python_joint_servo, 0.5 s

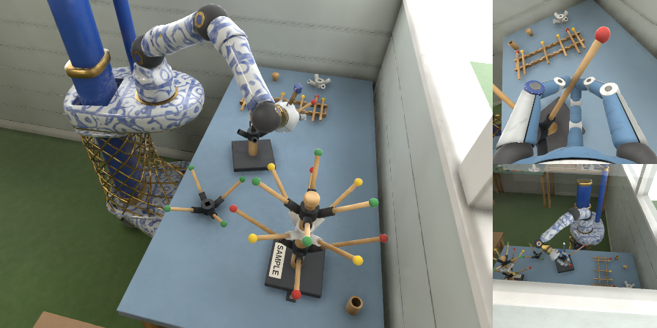R joints 26 54 -32 71 72 101 -1, 559 -210 169, 33 77 -55, 53 -63 -56, 4, tips 0 -16 147, 6 5 144, -5 5 144. Torso joints 458. Base. Camera 469 -1070 819, -4 70 -71, 100 7 1
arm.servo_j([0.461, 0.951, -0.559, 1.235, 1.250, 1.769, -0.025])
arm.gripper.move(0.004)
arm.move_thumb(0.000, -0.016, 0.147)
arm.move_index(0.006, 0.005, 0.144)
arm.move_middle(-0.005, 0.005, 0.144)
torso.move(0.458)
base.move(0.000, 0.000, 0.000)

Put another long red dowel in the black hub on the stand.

arm.servo_j([0.458, 0.932, -0.600, 1.195, 1.256, 1.785, 0.014])
arm.gripper.move(0.011)
arm.move_thumb(0.000, -0.020, 0.146)
arm.move_index(0.009, 0.007, 0.143)
arm.move_middle(-0.008, 0.007, 0.144)
torso.move(0.456)
